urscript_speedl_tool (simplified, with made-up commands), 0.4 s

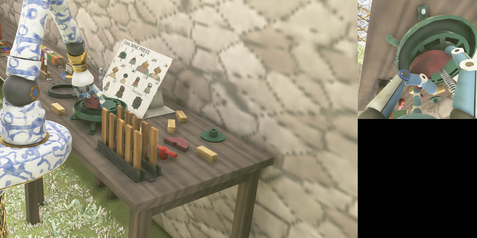R -329 659 1677, 16 98 11, 78 -20 59, 98, tips 0 28 102, 62 35 146, -63 35 146. Base. Camera 764, 3 39 92, 100 -8 0

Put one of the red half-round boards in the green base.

speedl(in_tool([0.001, 0.005, 0.012, 0.00, 0.00, 0.00]), a=5)
rq_move(107)
set_thumb([0.000, 0.000, 0.000])
set_index([0.000, 0.000, 0.000])
set_middle([0.000, 0.000, 0.000])
set_base([0.000, 0.000, 0.000])
